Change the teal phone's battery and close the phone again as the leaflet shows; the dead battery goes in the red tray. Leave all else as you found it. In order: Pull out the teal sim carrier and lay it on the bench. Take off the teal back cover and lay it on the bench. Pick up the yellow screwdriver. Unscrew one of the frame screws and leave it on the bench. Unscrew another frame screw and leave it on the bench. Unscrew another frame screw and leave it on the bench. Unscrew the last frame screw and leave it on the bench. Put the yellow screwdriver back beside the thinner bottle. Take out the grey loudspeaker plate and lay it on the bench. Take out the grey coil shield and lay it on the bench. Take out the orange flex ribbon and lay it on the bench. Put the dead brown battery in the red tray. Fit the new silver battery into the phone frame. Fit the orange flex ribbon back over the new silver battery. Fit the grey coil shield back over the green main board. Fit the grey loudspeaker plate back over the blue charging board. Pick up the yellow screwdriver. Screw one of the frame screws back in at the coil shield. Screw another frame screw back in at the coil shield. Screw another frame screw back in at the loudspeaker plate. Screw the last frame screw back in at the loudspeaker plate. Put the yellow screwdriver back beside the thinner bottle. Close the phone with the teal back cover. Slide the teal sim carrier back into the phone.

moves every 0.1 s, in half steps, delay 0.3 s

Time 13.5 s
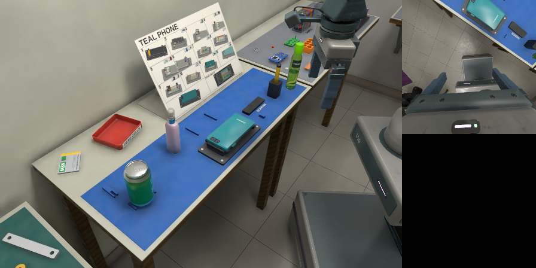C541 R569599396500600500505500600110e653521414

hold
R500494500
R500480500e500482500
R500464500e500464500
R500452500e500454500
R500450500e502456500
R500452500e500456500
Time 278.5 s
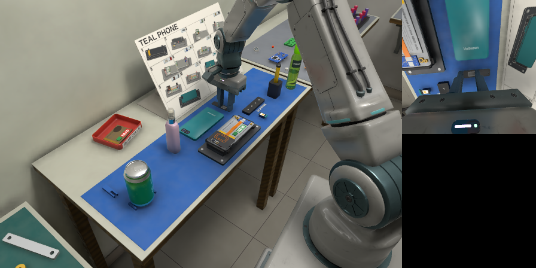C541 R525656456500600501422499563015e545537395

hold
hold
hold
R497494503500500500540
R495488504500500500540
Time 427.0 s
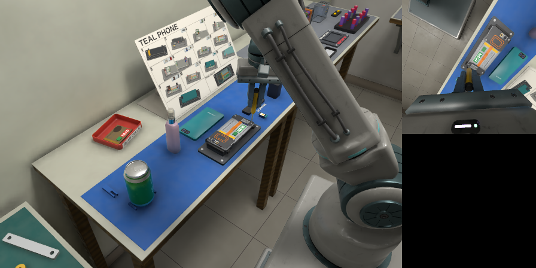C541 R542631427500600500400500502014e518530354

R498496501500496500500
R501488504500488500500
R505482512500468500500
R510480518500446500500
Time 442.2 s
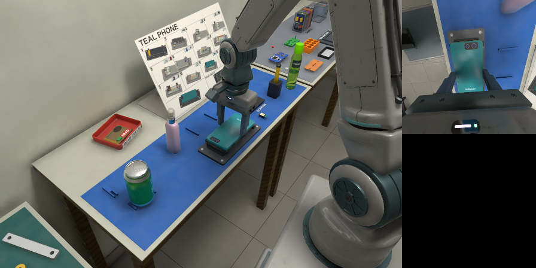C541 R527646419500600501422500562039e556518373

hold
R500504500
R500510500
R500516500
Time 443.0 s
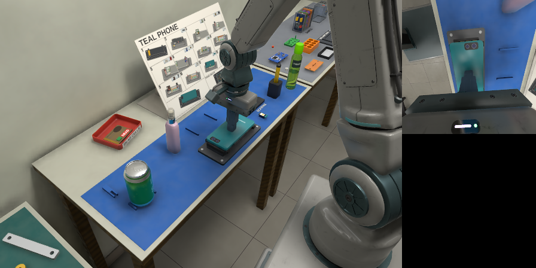C541 R527647419500600501422500562000e555518374

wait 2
R500526500
R500516500500500500524
R500504500
R502492499
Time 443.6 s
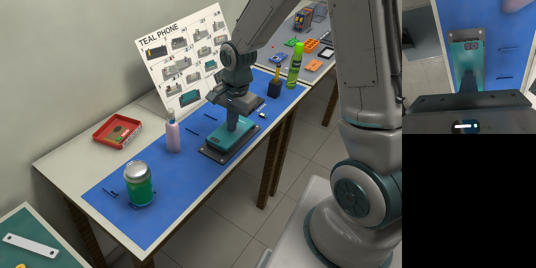C541 R527647419500600501422499562000e555519374

R508484494
R502482499
R500490500
hold
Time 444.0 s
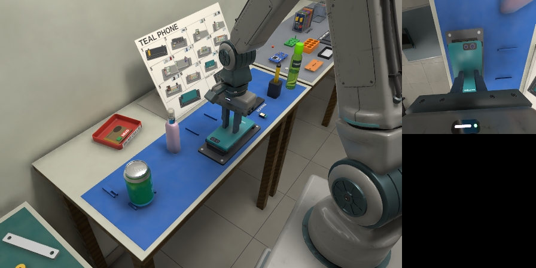C541 R527646419500600501422499562024e556518372

hold
hold
hold
R501492502500504500500
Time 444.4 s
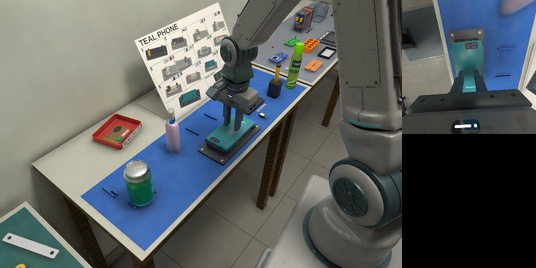C541 R527644419500600501422499562024e557517371

R507484505500512500500
R521482516500530500500
R535488525500550500500
R546492535500566500500
R552494540500576500500
R558496543500582500500
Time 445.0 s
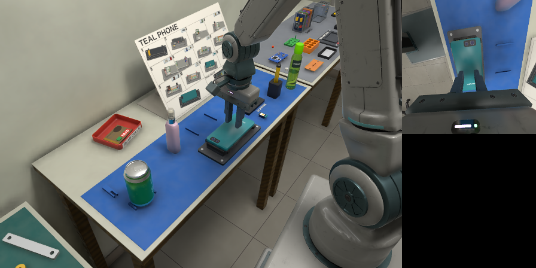C541 R530642421500600501432499573024e558516370

R558500543498584501500e496508514
R556506541498584501500
R555514540499582498500
R554524541499578498500
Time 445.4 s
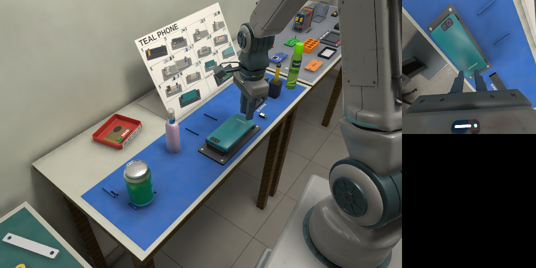C541 R541640429500600501480499598024e559517372

R550534536500572500500
R540534531500560500500
R531530524502546499500
R520524514502528499500
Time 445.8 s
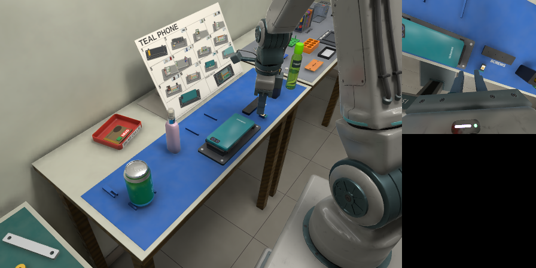C541 R552644437500600500536500593024e557521379

R511520507500514500500
R505510503
hold
hold
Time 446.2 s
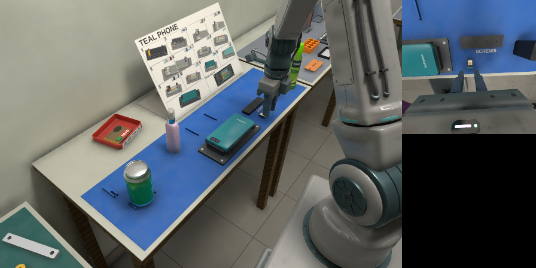C541 R558650441500600500562499579024e556524384

hold
hold
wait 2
R499508498
R497518500500502500500
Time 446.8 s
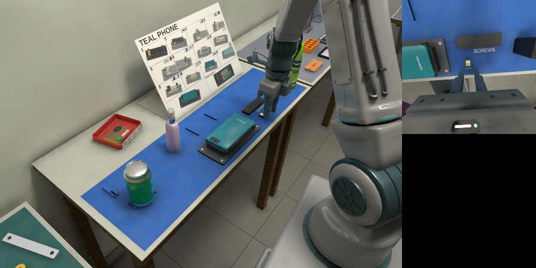C541 R558651442500600500562500578024e556525385

R498520501
R500516500
R502510499
hold
hold
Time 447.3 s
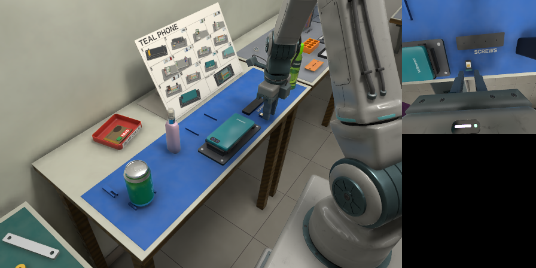C541 R558654442500600500563500578024e556526387

R500498500500500500476
hold
hold
hold
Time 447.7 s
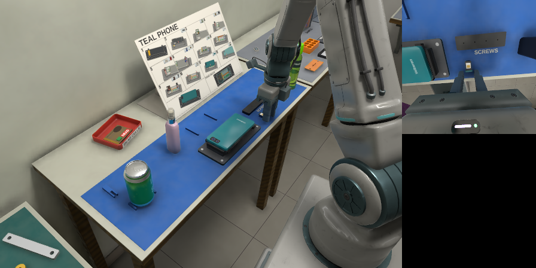C541 R558655441500600500563500578024e556526387

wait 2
R502492499
R502482493
R508478475
R513482454
R512486431
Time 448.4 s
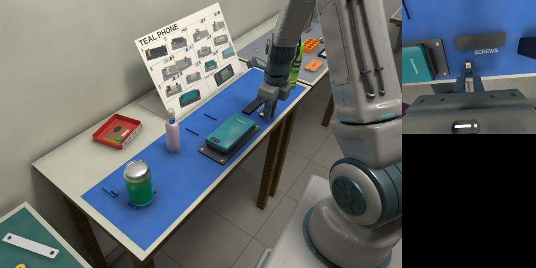C541 R558654441500600500563500578016e556525386

R502488416
R477492412
R454498413
R438500416
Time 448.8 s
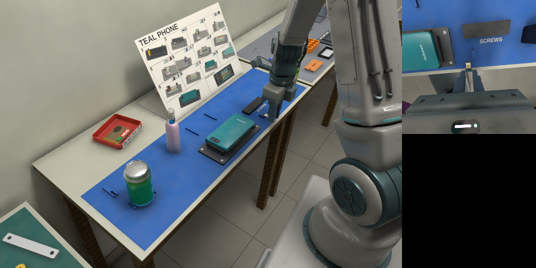C541 R560650431500600500563500578016e559519377

R435500418
R439500423
R446500431
R452500447
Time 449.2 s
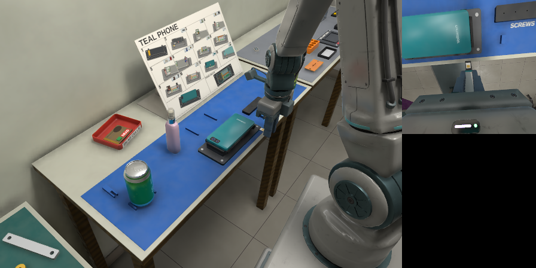C541 R549649411500600501563499578016e556515366

R456500464
R465500480
R475500492
hold
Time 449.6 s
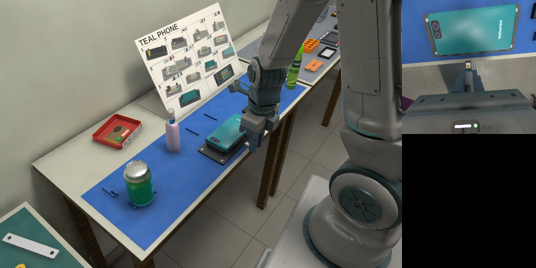C541 R539649400500600501563500578016e553514359

R496500501
hold
hold
hold
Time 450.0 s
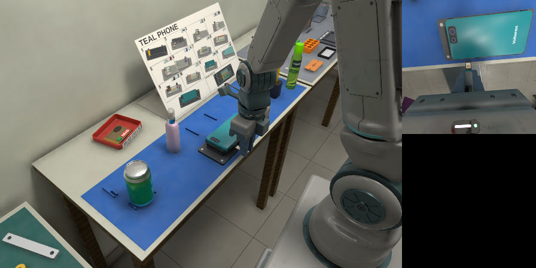C541 R535649399500600500563500578016e552514359

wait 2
R497498503500496500500
R495498507500494500500
R494500508
R492500507
R491500505
R494500505
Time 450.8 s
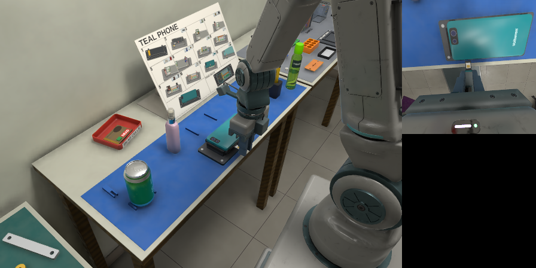C541 R534649400500600500561500579016e552514359

hold
R498500501
hold
hold
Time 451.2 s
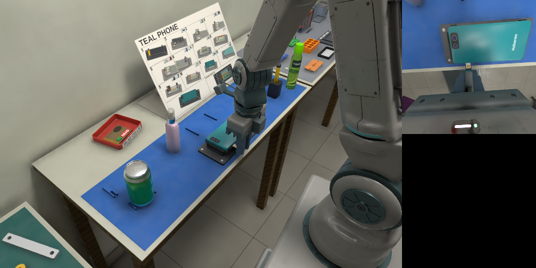C541 R533649401500600500561500579016e551514360

R495500504
R489500509
R485500513
R482500513
R484500511
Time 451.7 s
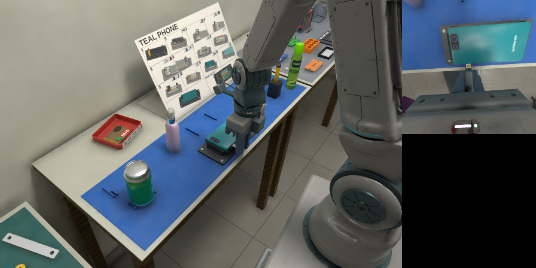C541 R532649402500600500561500579016e550515360

R488500510
R489500509
R488500510
hold
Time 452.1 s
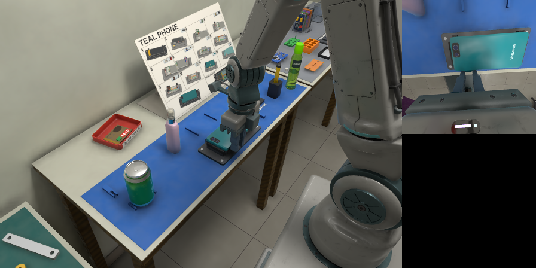C541 R529649404500600500561500579016e548516361

hold
R492500507
R497500503
R498500501
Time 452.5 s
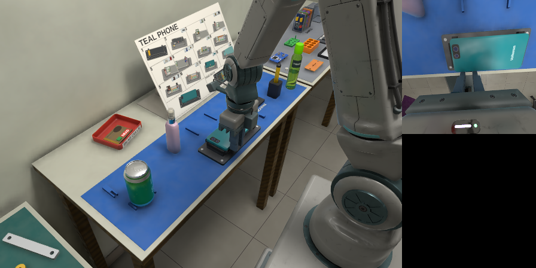C541 R529649404501600499561500579016e548516362

R500500500
hold
hold
hold
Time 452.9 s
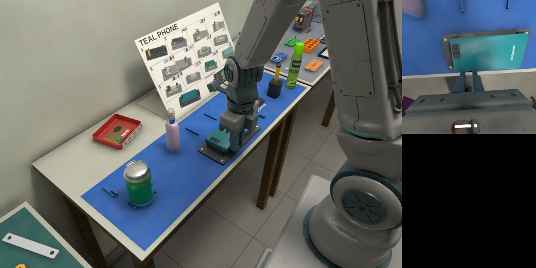C541 R529649404500600500561500579016e548516361

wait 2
R500500500500498500510
R500500500500498500504
hold
R500500500
hold
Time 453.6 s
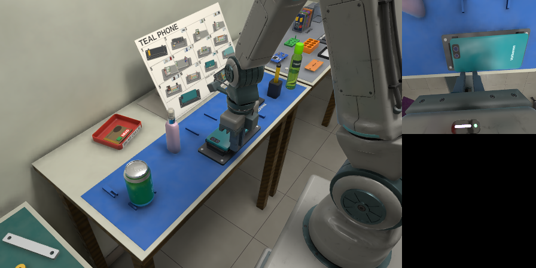C541 R529649404500600500560500580025e548516361

hold
R506498495
R512494490
R520482486
R520468486500500500540
R518450487
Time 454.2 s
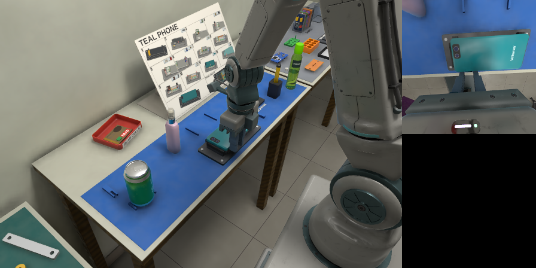C541 R530649403500600500560500580020e549515361

R514440488
R511442491
R509452492
R505466496
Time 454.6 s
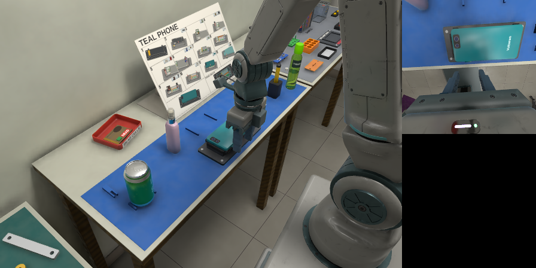C541 R533641400500600500560500580060e558511352

R503480497
R503492500
hold
hold
